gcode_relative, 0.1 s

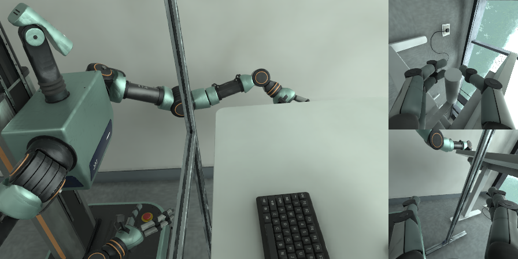R 268 -97 537, 51 86 -7, 84 -47 28, 126, tips 0 -75 146, 12 74 147, -12 74 147. L 806 327 560, 71 -30 -64, 67 -1 74, 22, tips 0 20 145, 12 -19 147, -12 -19 147. Camera 548 -793 1347, -13 80 -58, 99 7 -13

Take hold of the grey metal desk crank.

T2 G91 G1 X0.0 Y0.0 Z0.0 A0.0 B0.0 C0.0 S13.2
T2 M100 (thumb) 0.0 -1.5 0.0
T2 M100 (index) 0.0 1.4 0.0
T2 M100 (middle) 0.0 1.4 0.0
